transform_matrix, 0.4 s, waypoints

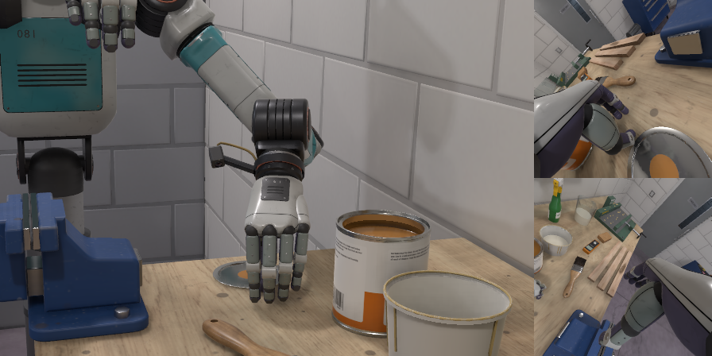R 624 45 323, 0 0 -100, 100 0 0, 93, tips 15 -10 122, 21 103 119, 4 105 123, -13 105 119, -28 101 98. L 609 217 17, 11 -4 -99, -93 35 -12, 29, tips 14 -26 122, 21 -70 123, 4 -70 123, -12 -70 120, -27 -72 107. Camera 1456 -50 379, -92 30 -24, 30 95 2
right matrix: 0.000 1.000 -0.002 0.624 1.000 0.000 0.000 0.045 0.000 -0.002 -1.000 0.323; gripper: 0.093; thumb: 0.015 -0.010 0.122; index: 0.021 0.103 0.119; middle: 0.004 0.105 0.123; ring: -0.013 0.105 0.119; little: -0.028 0.101 0.098
left matrix: -0.356 -0.928 0.111 0.609 -0.934 0.354 -0.039 0.217 -0.003 -0.117 -0.993 0.017; gripper: 0.029; thumb: 0.014 -0.026 0.122; index: 0.021 -0.070 0.123; middle: 0.004 -0.070 0.123; ring: -0.012 -0.070 0.120; little: -0.027 -0.072 0.107

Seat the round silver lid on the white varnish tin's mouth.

right matrix: -0.001 1.000 -0.002 0.623 1.000 0.001 0.000 0.046 0.000 -0.002 -1.000 0.323
left matrix: -0.355 -0.928 0.109 0.582 -0.935 0.353 -0.038 0.216 -0.003 -0.115 -0.993 0.015; gripper: 0.031; thumb: 0.016 -0.024 0.122; ring: -0.012 -0.071 0.120
